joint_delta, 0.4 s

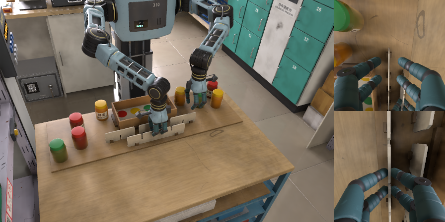R joints 88 21 -110 61 -81 71 42, 580 -151 58, -1 0 -100, -100 6 1, 0, tips 19 -8 131, 19 8 131, -19 8 132, -19 -8 132. L joints 94 12 -105 68 -80 78 50, 544 42 124, 0 0 -100, 100 -6 0, 27, tips 19 22 131, 19 -22 131, -19 -22 131, -19 22 131. Torso joints 753. Base. Camera 1295 -497 855, -67 36 -65, 43 90 5

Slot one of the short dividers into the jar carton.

R566540497589518534538499t500515492i500477486m500476485r500525485 L500501500503499499502501t500500500i500500500m500500500r500500500 B500500500
